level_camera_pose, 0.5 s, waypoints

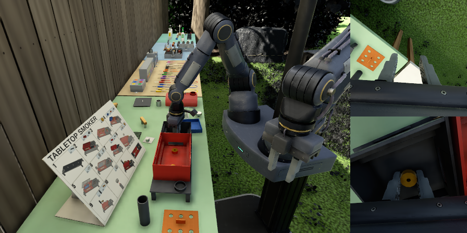R 2 599 898, 0 100 0, -34 0 -94, 27. L 257 379 409, 0 100 0, 55 0 -84, 38. Base. Camera 675, 0 48 88, 100 1 0
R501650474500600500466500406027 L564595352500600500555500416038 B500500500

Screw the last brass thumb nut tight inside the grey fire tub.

R500650474500600500400500498016
